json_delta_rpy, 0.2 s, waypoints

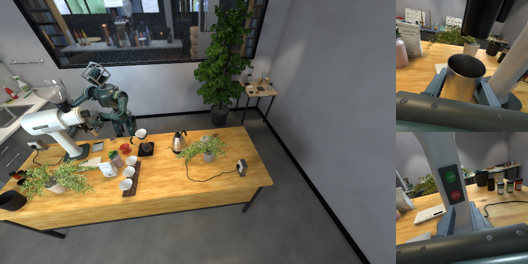R 569 -92 194, 93 36 -9, 36 -93 1, 28. L 502 160 217, 95 18 -25, 19 -98 0, 57. Base. Camera 1212 1520 1274, -68 -21 -70, -29 96 0

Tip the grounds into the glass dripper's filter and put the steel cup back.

{"right": {"position": {"x": -45.6, "y": -18.1, "z": 9.0}, "rotation": {"roll": 0.0, "pitch": -0.1, "yaw": 0.0}, "grip": 0.55}, "left": {"position": {"x": -32.3, "y": 2.7, "z": -1.0}, "rotation": {"roll": 0.4, "pitch": 0.3, "yaw": 2.0}, "grip": 0.43}, "base": {"forward": 0.0, "left": 0.1, "turn_left": 0.0}}
